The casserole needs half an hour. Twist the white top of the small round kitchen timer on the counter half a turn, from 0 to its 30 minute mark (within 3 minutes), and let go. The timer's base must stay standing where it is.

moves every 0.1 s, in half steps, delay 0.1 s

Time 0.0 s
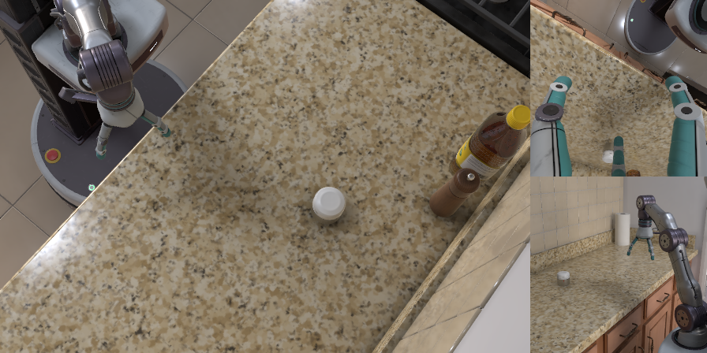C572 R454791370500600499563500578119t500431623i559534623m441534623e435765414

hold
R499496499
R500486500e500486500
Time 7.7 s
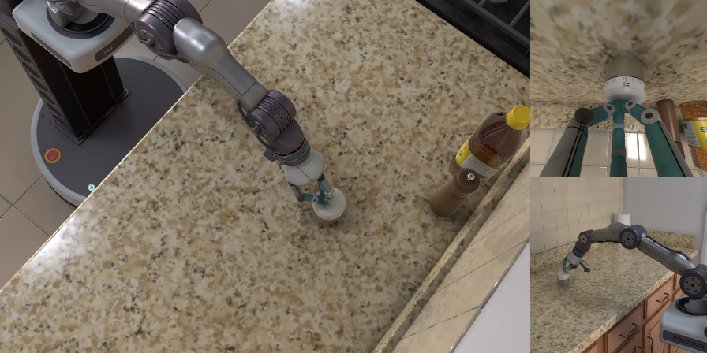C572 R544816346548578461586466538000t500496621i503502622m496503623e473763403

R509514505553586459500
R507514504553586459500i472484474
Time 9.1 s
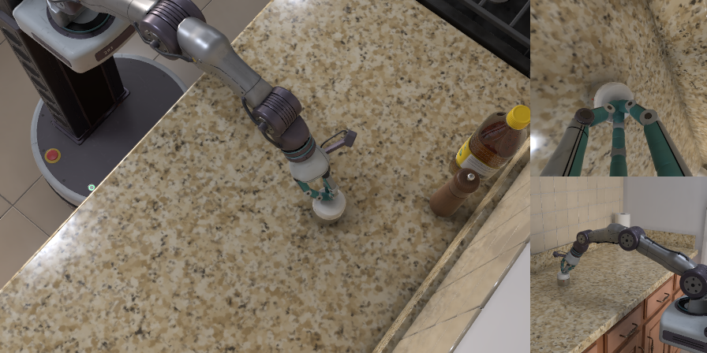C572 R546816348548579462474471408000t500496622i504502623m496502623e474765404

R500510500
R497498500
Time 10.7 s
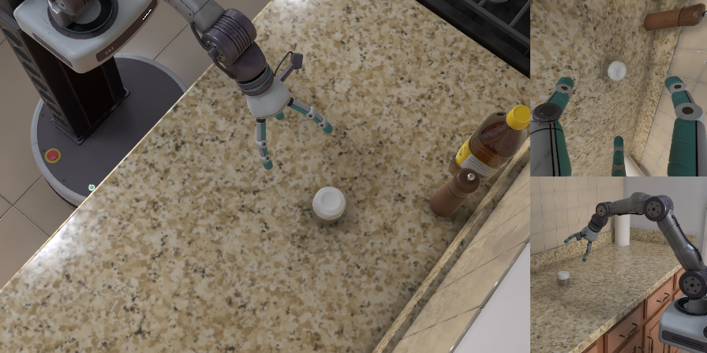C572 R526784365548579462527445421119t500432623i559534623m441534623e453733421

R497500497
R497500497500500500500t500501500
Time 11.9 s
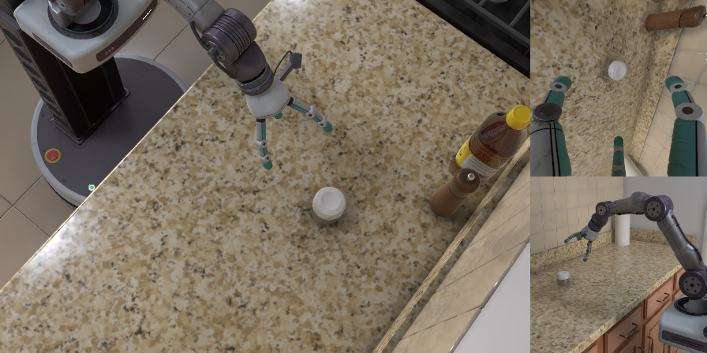C572 R526784365548579462528446421119t500431623i559534623m441534623e453733421

hold
hold
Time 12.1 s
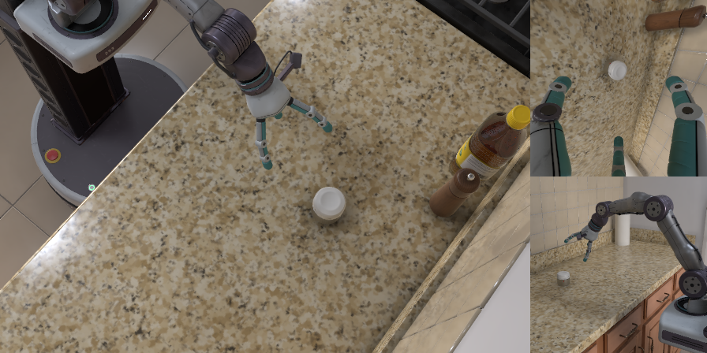C572 R526784365548579462528446421119t500431623i559534623m441534623e453733421

hold
hold
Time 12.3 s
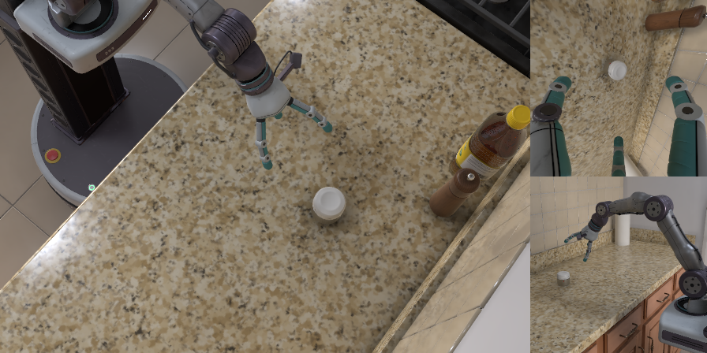C572 R526784365548579462528446421119t500431623i559534623m441534623e453733421

done
